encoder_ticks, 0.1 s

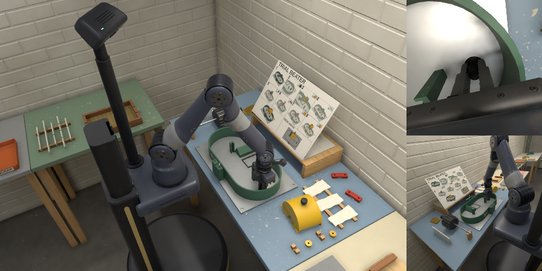R joints 32 46 99 0 35 -33, 409 -214 29, 0 0 -100, 2 -100 0, 17. Torso joints 533. Base. Camera -162 -988 1212, 28 69 -67, 90 -43 -7
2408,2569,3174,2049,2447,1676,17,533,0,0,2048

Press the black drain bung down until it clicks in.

2409,2573,3175,2047,2446,1678,0,532,0,0,2048
